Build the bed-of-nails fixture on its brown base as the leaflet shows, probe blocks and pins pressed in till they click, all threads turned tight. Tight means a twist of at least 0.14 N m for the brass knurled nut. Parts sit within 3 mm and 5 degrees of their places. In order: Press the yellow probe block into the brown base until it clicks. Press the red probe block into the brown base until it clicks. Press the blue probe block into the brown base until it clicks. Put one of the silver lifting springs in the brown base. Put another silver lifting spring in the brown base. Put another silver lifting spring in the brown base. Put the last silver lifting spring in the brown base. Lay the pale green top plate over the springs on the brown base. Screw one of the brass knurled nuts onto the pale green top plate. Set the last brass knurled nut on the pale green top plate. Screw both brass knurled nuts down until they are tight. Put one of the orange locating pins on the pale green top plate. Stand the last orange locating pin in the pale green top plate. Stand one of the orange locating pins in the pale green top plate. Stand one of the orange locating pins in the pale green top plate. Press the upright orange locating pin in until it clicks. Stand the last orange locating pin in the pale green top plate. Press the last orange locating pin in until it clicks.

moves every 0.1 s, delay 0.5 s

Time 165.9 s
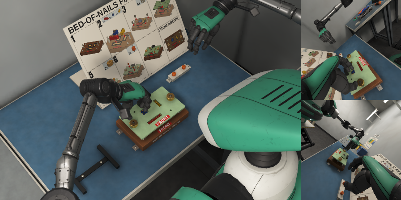C552 R536752502473593474431463438038t515520624i524573626m506574625r490540566l479539560e627717480 L488759446504600502426504433038t515480624i524427625m506427625r490460566l479461560e448720350

L518500515500481500500e506485516
L518499515501480500500
L518499515501480500500
L518500515500481500500
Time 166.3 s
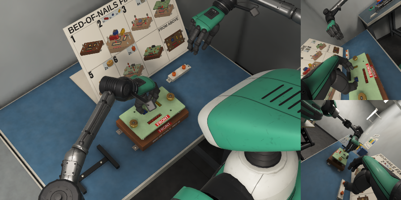C552 R536752502474593474431463438038t515520624i524573626m506574625r490540566l479539560e627717480 L495759452503600504448505415038t515480624i524427625m506427625r490460566l479461560e449716354

L518500515500481500500
L517501515500481500500
L514507512500485500500
L510514508500489500500e510500516
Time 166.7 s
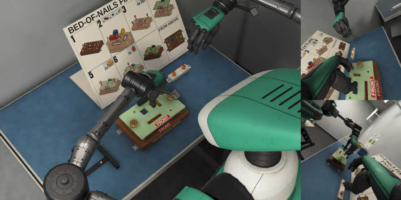C552 R536752502474593475431463438038t515520624i524573626m506574625r490540566l479539560e627717480 L503759459501600505474505403038t515480624i524427625m506427625r490460566l479461560e452711362

L505514503
L501510500
L500506499
hold
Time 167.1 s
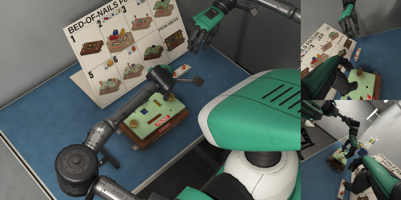C552 R536752502474593474431463438038t515520624i524573626m506574625r490540566l479539560e627717480 L510759465500600505502505400038t515480624i524427625m506427625r490460566l479461560e458709372

hold
hold
L500500500
hold
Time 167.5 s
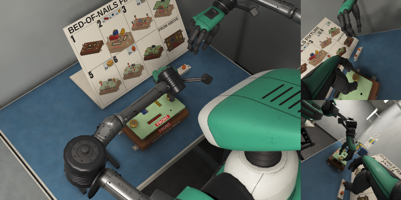C552 R536752502474593474431463438038t515520624i524573626m506574625r490540566l479539560e627717480 L512764467500600504509504400038t515480624i524427625m506427625r490460566l479461560e459710374

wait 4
L501499500
hold
L501499500
hold
hold
L499507498t500498500i500502500m500502500
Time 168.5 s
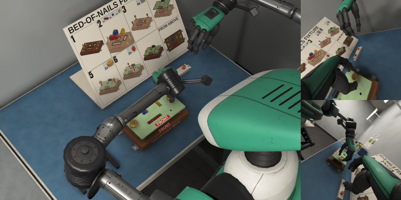C552 R536752502474593474431463438038t515520624i524573626m506574625r490540566l479539560e627717480 L512765467500600504508504400038t515480624i524427625m506427625r490460566l479461560e459710374

L499513498500499500500t500496500i500505500m500505500
L499510498t500496500
Lt500496500i500505500m500505500
Lt500496500i500505500m500505500
L500501500i500505500m500505500
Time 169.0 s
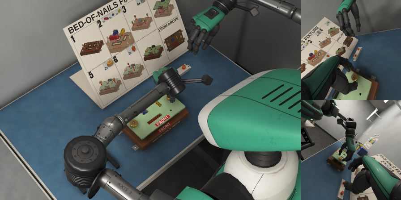C552 R536752502474593474431463438038t515520624i524573626m506574625r490540566l479539560e627717480 L512765467500600505508505400038t515480624i524427625m506427625r490460566l479461560e459711374

Lt500496500i500503500m500505500
Lt499496500i500499500m501500500
Lt499496500i500499500m500499500
L500501499501502500500t500496500
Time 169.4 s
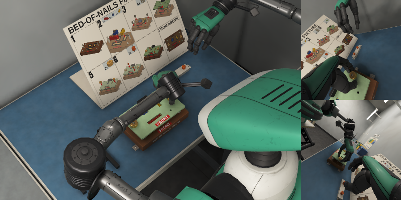C552 R536752502474593475431463438038t515520624i524573626m506574625r490540566l479539560e627717480 L512768466500600504509504401028t515475624i524433625m506433625r490460566l479461560e459712374

L500501500501508500500t500495500
L500501501500514500500t500499500i500502500m500501500
L499501501500518500500t500491497i499506498m500506498r500500498l500500499
L499501501500519500500t500482494i499510497m500510496r500500497l501500497
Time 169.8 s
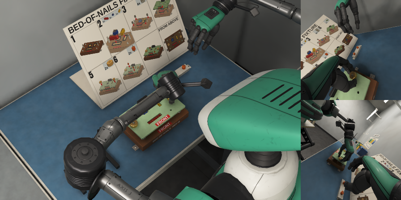C552 R536752502474593474431463438038t515520624i524573626m506574625r490540566l479539560e627717480 L512768466500600504509504401022t515472624i524434626m507435626r490460566l479461560e459712374

L499501500500519500500t500476491i498512496m500512495r500500497e496501494
L499501500500519500500r500500497l501499497
L499500501501519500500r500500497l501499497
L500500501501519500500t497478492r500500497
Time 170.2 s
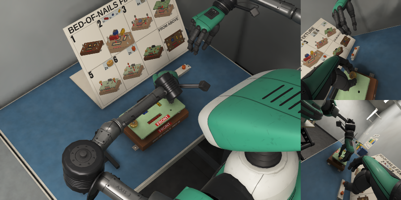C552 R536752502474593475431463438038t515520624i524573626m506574625r490540566l479539560e627717480 L512768466500600505495505400021t516470625i524434626m506434626r490460566l478461560e458713372

L500501501500519500500t496478492r500500497l500500498
L501501501500519500500
L501501500500519500500t495478492r500499497l500500498
L501501500500519500500
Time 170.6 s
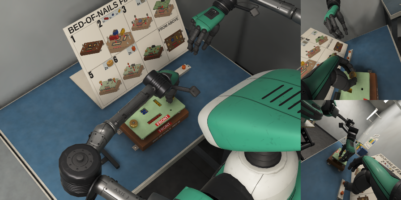C552 R536752502474593475431463438038t515520624i524573626m506574625r490540566l479539560e627717480 L512768466502600504468504405017t519469624i523436625m506437625r490460562l479461556e457714371

L501501500500520500500t493478492m500508497l500499498
L502501500500520500500e506509508
L502501500500520500500t492478492r499499499l500499499
L502501499500520500500
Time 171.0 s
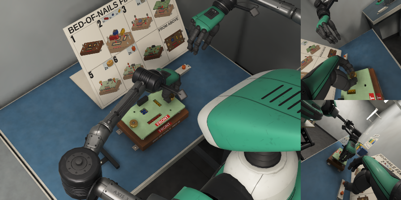C552 R536752502474593475431463438038t515520624i524573626m506574625r490540566l479539560e627717480 L512768466503600504443505418017t520469624i523436625m506438625r490460559l479460553e457719372

L503501499500520499500
L503501499500519500500t491478492r500498499l500499500
L503501499500519500500
L503501498500519500500t488478491i500513496m501506497
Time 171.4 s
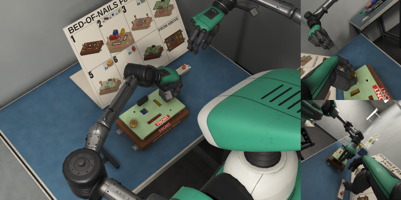C552 R536752502474593475431463438038t515520624i524573626m506574625r490540566l479539560e627717480 L511768467504600503423505436016t520469624i523435625m506439624r490459557l479459551e459723375

L504501498500513500500
L504501497
hold
hold
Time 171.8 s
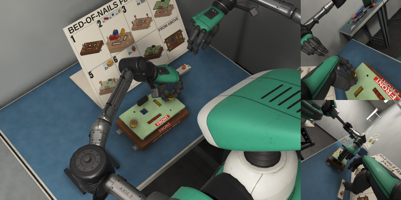C552 R536752502474593474430463438038t515520624i524573626m506574625r490540566l479539560e627717480 L511768467505600502409505459016t521468624i523435625m505440624r490457556l478458551e464726380

Lt506483495i497514496m500505498
Lt511488497i497514496m500504499
Lt512487497i497514496m500504499
L501500495499501501500t513485496i497515495m500505499
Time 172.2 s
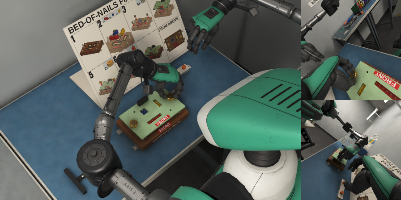C552 R536752503474593474430463438038t515520624i524573626m506574625r490540566l479539560e627717480 L511768467506600502404506472012t508465622i525435625m506441624r490457556l478458551e466726383

L501500495t514484495
hold
R499500498t500502500i500496500m500497500 Lt511487496i497512496m500503498
R494505497502501498500t500505500i500495500m500495500 Lt504496499i499504499m500501499
R488512497504501495500 Lt500501500i500499500m500499500
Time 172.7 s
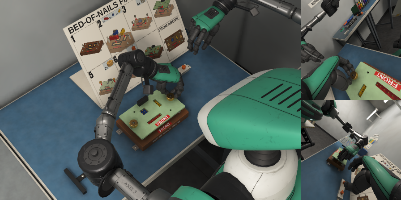C552 R536752503474593474430463438038t515520624i524573626m506574625r490540566l479539560e627717480 L512768468506600502404506473005t504461621i525437625m506444623r490457556l478458551e466726383

R483517496506502493500t500502500m500499500 Lt500501500i501499500m500498500
R480520496507502492500t500507499i499496499m500496499r500501498l500500498 Lt501502500i500498500m500498500
R478521496508503492500t500501500i500499500m500499500r500501500l501500500 L501498495t501502500i500498500m500497500
R478522496508503492500i500501500r500500501 L501494496t503507501i500495500m501492501r500501501l500501501
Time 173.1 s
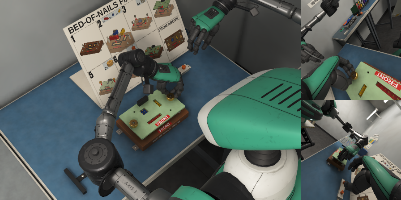C552 R535753503474593475430464438035t515521624i524571626m506572625r490540566l479539560e626717480 L512768468506600502404506473005t504461621i524437625m506445623r490457556l478458551e466726383

R479522496507502492500l500500501 L502488496t508516503i500490500m501484501r500501502l500500503e499492500
R480521496507502492500m500501500 L500484497t513522502i499488500m501480500r500502506l500501504e498489499
R482518497506502493500 L495480495501498501500t509515502i499493500m500488501r500501504l501503504
R486515498505502495500 L489479490502496501500t504506501m500496501r500503504l501502505
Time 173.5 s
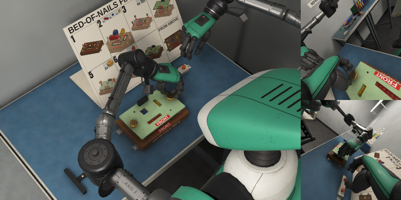C552 R528761502484597483426477437024t515527624i523566625m506567625r490540565l478539559e620718482 L512768467506600502404506473010t503464621i525434626m505442624r490457556l478458551e466726383

R491509499504501497500 L477483479504492503500t500499501r500502504
R495504499 L466490467506488504500t500498500
R497501499501501499500e497496501 L461493461507485505500l500500502e467494440
R498501499 L460494460507485505500r500499501e473492438
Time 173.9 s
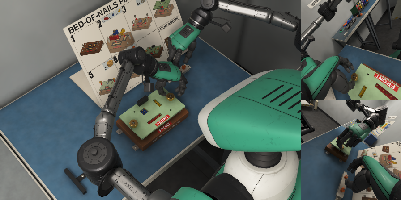C552 R520771501495600494422493438027t515526624i524568625m506568625r490540566l479539560e612718485 L512763466505600501404505473044t513482624i524423626m506423625r490459560l478459554e465723382

L461494461507485505500r500499501e480494438
L461494462507485505500r500499501e487497439
R501500500 L461494462507486505500e493497439
L461494461507486506500e498497437
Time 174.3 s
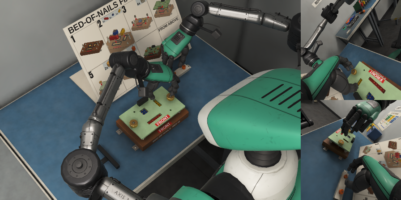C552 R517774501500600498421498439028t515526624i524568625m507568625r490540566l478539560e609718486 L501757456499600509408503460046t515484625i524422626m506422626r490461564l478461559e452720363

L460495461507485506500e504498440
L460495462507485505500e509499441
L462495463507486505500
L465496465506487505500
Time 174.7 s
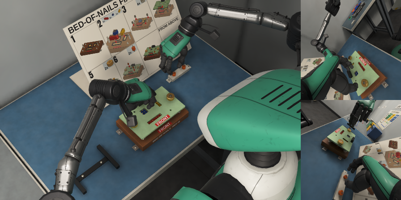C552 R516775501500600498420499440028t515526624i524568625m507568625r490540566l478539560e609717486 L483755440488598519419502441046t515483624i524422626m506422626r490460566l478461560e446718336

L471495473505489504500
L480497481504492503500
L489499490
hold
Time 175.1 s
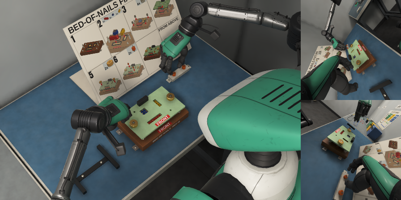C552 R516775501500600498420499440028t515526624i524568625m507568625r490540566l478539560e609717486 L466752424476594526434504425046t515483624i524422626m506422626r490460566l478461560e449718311

hold
hold
R501504500
R501509500
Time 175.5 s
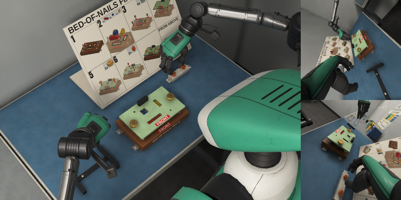C552 R516775501500600498420499440028t515526624i524568625m507568625r490540566l478539560e609717486 L455751414467590529445507417046t515483624i524422626m506422626r490460566l478461560e455718298

R501512500500499500500
R501511500
R500508500
R500505500
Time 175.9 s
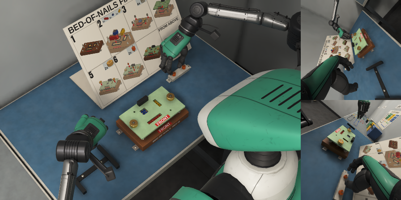C552 R516775501500600498420499440028t515526624i524568625m507568625r490540566l478539560e609717486 L454751414467590529445506417046t515483624i524422626m506422626r490460566l478461560e455718298

hold
R500501500
hold
hold
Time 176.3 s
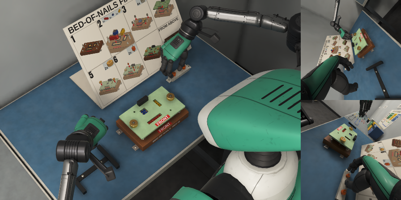C552 R517780501500600498421499439028t515526624i524568625m507568625r490540566l478539560e609719486 L454751414467590528445506417046t515483624i524422626m506422626r490460566l478461560e455718299

Rt500502500i500497500m500497500
Rt500505500i500495500m500495500
Ri500495500m500495500
Rt500504500i500495500m500495500
Rt500504500i500495500m500495500
Rt500504500i500495500m500495500
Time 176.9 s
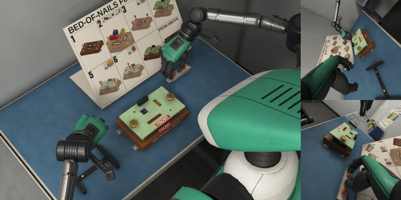C552 R517781501500600499421499439027t515526624i524568625m507568625r490540566l478539560e609719486 L454751414467590529445506417046t515483624i524422626m506422626r490460566l478461560e455718299

Rt500504500i500494500m500495500
Rt500505500i500494500m500495500
Rt500505500m500499500
Rt500501499i500498499m500499499
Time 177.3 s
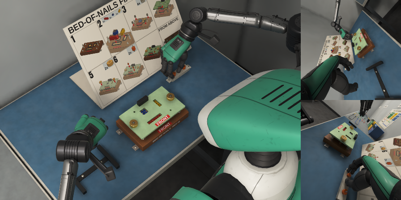C552 R517781501500600499421499439017t515530624i524562626m506562625r490540566l478539560e609719486 L454751414467590528445506417046t515483624i524422626m506422626r490460566l478461560e454718299

Rt500505498i499496498m500497498r500500499l500500499
Rt501509497i499495498m499494498r500500497l501500497
Rt500507498m499496498
Rm500496499r500500497l501500497
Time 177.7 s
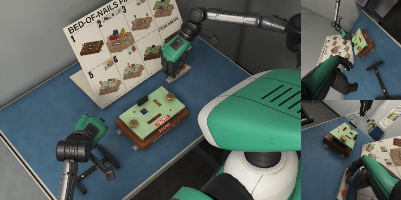C552 R516781501500600499421499439007t515534625i524556626m507557626r490540566l478539560e608719486 L454751414467590528445506417046t515483624i524422626m506422626r490460566l478461560e455718299

Rm500497499r500500497
Rr500500497l500500498
Rr500500497l500500498
R501498500
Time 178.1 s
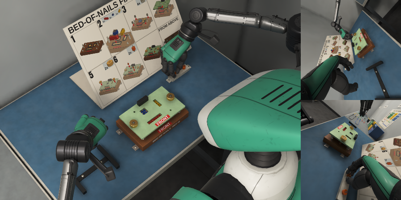C552 R517781501500600498421499439005t515535624i524555626m506556625r490540564l479539558e609719486 L454751414467590528445506417046t515483624i524422626m506422626r490460566l478461560e455718299

R500487498t501506498r500501498l500501498
R499474493500499500500
R498469478501495500500
R497470463501492500500r500501499l500501499
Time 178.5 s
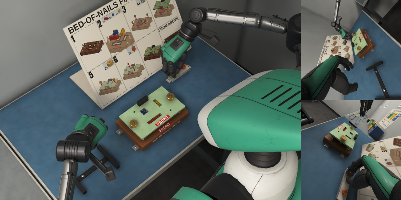C552 R517781501500600498421499439005t515535624i524555626m506556625r490540561l479539555e609719486 L454751414467590529445506417046t515483624i524422626m506422626r490460566l478461560e455718299

R496474453500490500500e503490499 L500499499
R496478449499489500500t501507498m500496498l500501499e498490500
R495480448499489500500t501508498i498495498r499501499
R495481448499489500500t502509498i498494498
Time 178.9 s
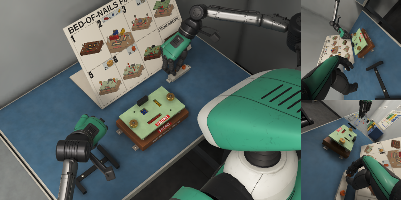C552 R516774499500600499422499438005t515535624i524555626m506556625r490541559l479540553e610717485 L454751414467590528445506417046t515483624i524422626m506422626r490460566l478461560e454718299

R495484448500488500500m500496498r500501498l500500499
R496492451500489500500
R497508465499492500500t501509497r500501499
R499522481499496500500e495503501
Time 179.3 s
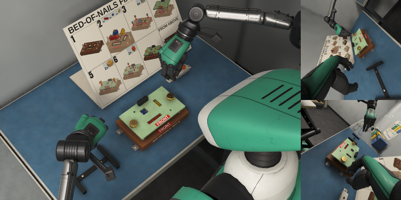C552 R515763479500600499432499427005t515535624i524555626m506556625r490542558l478541552e610713485 L454751414467590529445506417046t515483624i524422626m506422626r490460566l478461560e455718298

R500521493
R500513499
R500506500
R500503500
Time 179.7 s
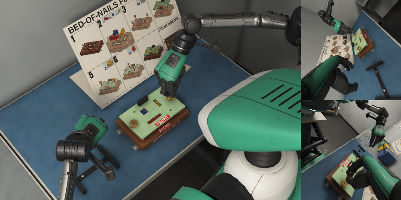C552 R512758458500600500444500417005t515535624i524555626m506555625r490543556l478542551e606713486 L454751414467590528445506417046t515483624i524422626m506422626r490460566l478461560e455718298

hold
hold
hold
hold
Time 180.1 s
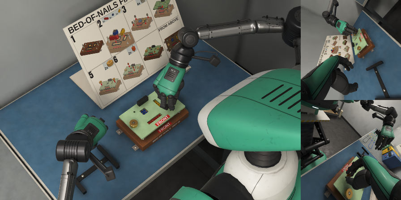C552 R512766455500600499446499416005t515535624i524555626m506555625r490543556l478541551e605714486 L454751414467590528445506417046t515483624i524422626m506422626r490460566l478461560e455718298

hold
R499501500500500498500
R498503500500500497500
R498503501
R500503501500500499500
R501502500
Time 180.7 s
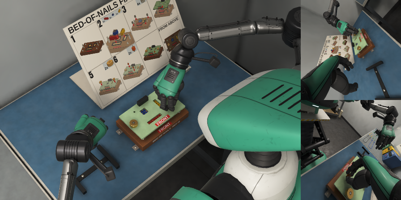C552 R512766455500600499446499416005t515535624i524555626m506555625r490543556l478542551e605714486 L454751414467590528445506417046t515483624i524422626m506422626r490460566l478461560e455718298

R500502499
R500502499
R500502500
R500501500
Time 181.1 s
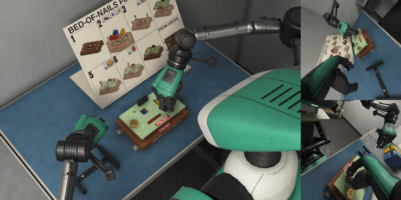C552 R512768455503600499446501416005t515535624i524555626m506555625r490543556l478541551e603714486 L454751414467590528445506417046t515483624i524422626m506422626r490460566l478461560e455718298

R500500500
hold
hold
hold
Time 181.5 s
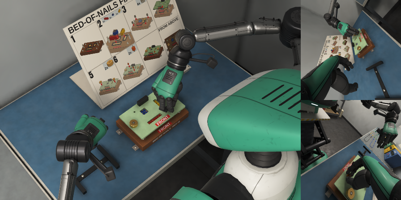C552 R512768455503600499446501416005t515535624i524554626m506555625r490543556l478542551e603714486 L454751414467590529445506417046t515483624i524422626m506422626r490460566l478461560e455718298

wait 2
Rt501505499i499497499m500498499
Rt500501500i500499500m500499500
Rt500499500i500501500m500501500
R500500500t500499500i500502500m500502500
Rt500498500i500503500m500503500
Rt500497500i500503500m500503500
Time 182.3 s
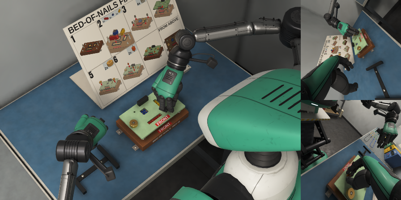C552 R512768455503600499446501416005t515535624i524555626m506555625r490543556l478542551e603714486 L454751414467590528445506417046t515483624i524422626m506422626r490460566l478461560e455718298

Rt500492500i500511500m500510500r500499504l501498502
Rt500494500l501497503
Ri500507500r500498506l501499505
Rr500500504l500500504
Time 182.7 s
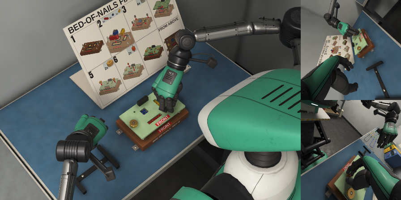C552 R512768455503600499446501416009t515533624i524557626m507558625r490543556l478542551e603714486 L454751414467590528445506417046t515483624i524422626m506422626r490460566l478461560e455718298

Rr500501503l500500502
Rr500500502l500500502
hold
Rr500499501l500500502
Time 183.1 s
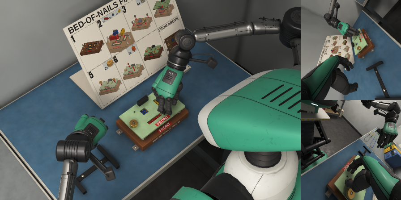C552 R512768455503600499446501416026t515527624i524567626m507567625r490541560l479539554e603714486 L454751414467590528445506417046t515483624i524422626m506422626r490460566l478461560e455718298

Rr500499501
Rr500499501l501500501
Rr500499501l501500501
R501496500r500500501
R502490501499500501500
R502488502498500502500
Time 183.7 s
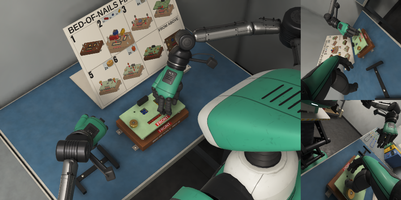C552 R512768455503600499446501416027t515526624i524568626m507567625r490540565l479539559e603714486 L454751414467590528445506417046t515483624i524422626m506422626r490460566l478461560e455718298

R501491502497500503500
R501495501497500504500
R501497501
R500498500499500501500
R500499500499500501500
hold
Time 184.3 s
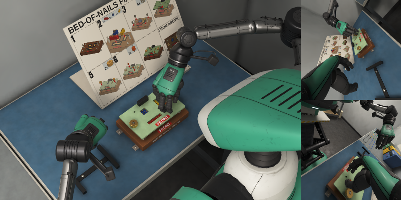C552 R512765456501600497446498416027t515526624i524568626m507567625r490540566l479539560e605714486 L454751414467590529445506417046t515483624i524422626m506422626r490460566l478461560e455718298

hold
hold
hold
hold
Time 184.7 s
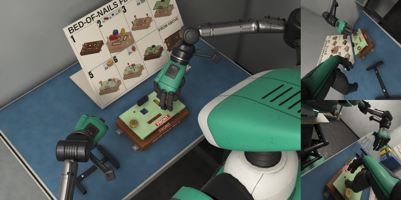C552 R512764456498600494446494416027t515526624i524568626m507567625r490540566l479539560e607715486 L454751414467590528445506417046t515483624i524422626m506422626r490460566l478461560e455718298

hold
R501488502500501500500t500499500m500501500
R502478507500502500500
R505482521501506499500
R508494536501510499500e514497497
R511504545501513499500e518499496
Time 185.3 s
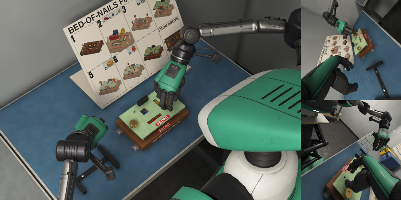C552 R512764456497600494446493416027t515526624i524568626m507567625r490540566l479539560e607715486 L454751414467590528445506417046t515483624i524422626m506422626r490460566l478461560e455718298

R512510548501514499500
R512512548501514499500
R511512548501513499500
R511512547501513499500
